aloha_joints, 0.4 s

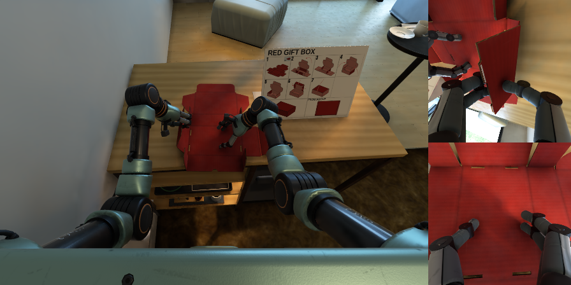R joints 33 -7 52 31 -80 -1, 593 -34 842, 6 59 -80, 100 -1 7, 73, tips 0 -45 146, 12 45 147, -12 45 147. L joints 23 -6 89 13 -94 -90, 591 124 929, 29 -32 -90, 12 95 -30, 5, tips 0 13 128, 12 -8 131, -12 -9 132. Torso joints 784. Base. Head 0 57. Camera 118 1 1533, 54 0 -84, 0 -100 0
[0.396, -0.109, 1.551, 0.221, -1.634, -1.569, 0.04, 0.000, 0.013, 0.128, 0.012, -0.008, 0.131, -0.012, -0.009, 0.132, 0.577, -0.121, 0.914, 0.535, -1.405, -0.021, 0.58, 0.000, -0.045, 0.146, 0.012, 0.045, 0.147, -0.012, 0.045, 0.147, 0.784, 0.000, 0.000, 0.000, -0.002, 0.999]

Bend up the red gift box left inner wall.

[0.404, -0.115, 1.533, 0.227, -1.628, -1.564, 0.00, 0.000, 0.009, 0.128, 0.012, -0.004, 0.129, -0.012, 0.000, 0.125, 0.578, -0.122, 0.879, 0.531, -1.370, -0.039, 0.55, 0.000, -0.040, 0.146, 0.012, 0.045, 0.147, -0.012, 0.047, 0.147, 0.783, 0.000, 0.000, 0.000, -0.001, 0.999]
